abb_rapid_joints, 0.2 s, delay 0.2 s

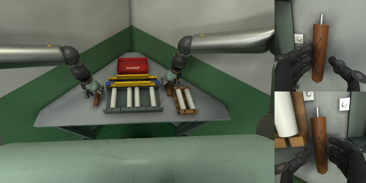R joints 100 38 -123 99 -63 4 60, 530 -236 38, 0 0 -100, 0 100 0, 37, tips 0 -28 144, 23 26 146, 0 26 147, -23 26 147. L joints 100 47 -122 110 -64 -2 61, 474 257 37, 0 -1 -100, 0 100 -1, 36, tips 0 28 144, 23 -26 146, 0 -26 146, -23 -27 147. Torso joints 777. Base. Head -2 59. Camera 125 -2 638, 51 -2 -86, -3 -100 0
T_ROB_R: MoveAbsJ [100.4,37.7,-123.0,98.7,-62.6,4.1,59.6], vmax, fine, tool0;
T_ROB_R: g_MoveTo 36.7;
T_ROB_R: Set_thumb [0.0,-28.0,144.3];
T_ROB_R: Set_index [23.0,26.1,146.3];
T_ROB_R: Set_middle [0.0,26.4,146.7];
T_ROB_R: Set_ring [-23.0,26.3,146.7];
T_ROB_L: MoveAbsJ [100.1,46.7,-122.0,110.5,-64.1,-1.7,61.3], vmax, fine, tool0;
T_ROB_L: g_MoveTo 36.2;
T_ROB_L: Set_thumb [0.0,27.7,144.5];
T_ROB_L: Set_index [23.0,-26.3,146.3];
T_ROB_L: Set_middle [0.0,-26.2,146.4];
T_ROB_L: Set_ring [-23.0,-26.6,146.7];
Set_torso [777.4];
Set_base [0.0,0.0,0.0];
Set_head [-2.0,58.8];

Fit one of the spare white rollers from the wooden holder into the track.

T_ROB_R: MoveAbsJ [108.6,42.8,-121.8,107.5,-68.2,7.2,62.2], vmax, fine, tool0;
T_ROB_R: g_MoveTo 37.9;
T_ROB_R: Set_thumb [0.0,-29.0,145.2];
T_ROB_R: Set_index [23.0,26.9,146.3];
T_ROB_R: Set_middle [0.0,26.7,146.7];
T_ROB_R: Set_ring [-23.0,26.6,146.7];
T_ROB_L: MoveAbsJ [107.2,50.2,-119.5,114.0,-70.6,3.8,61.5], vmax, fine, tool0;
T_ROB_L: g_MoveTo 37.7;
T_ROB_L: Set_thumb [0.0,28.3,144.4];
T_ROB_L: Set_index [23.0,-26.5,146.2];
T_ROB_L: Set_middle [0.0,-26.3,146.3];
T_ROB_L: Set_ring [-23.0,-27.0,146.6];
Set_torso [778.9];
Set_base [0.0,0.2,0.0];
Set_head [-2.1,58.8];
